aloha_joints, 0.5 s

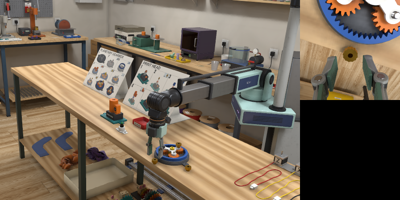R joints -52 92 192 192 0 -92 -15, 571 664 51, 0 0 -100, -92 40 0, 38. Torso joints 613. Base. Camera 504 1917 707, 8 -94 -32, -99 -10 5
[-0.906, 1.602, 0.192, 0.192, -0.001, -1.604, -0.255, 0.40, 0.613, 0.000, 0.000, 0.000]

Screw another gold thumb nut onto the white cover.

[-0.908, 1.574, 0.192, 0.192, -0.001, -1.576, -0.251, 0.40, 0.613, 0.000, 0.000, 0.000]
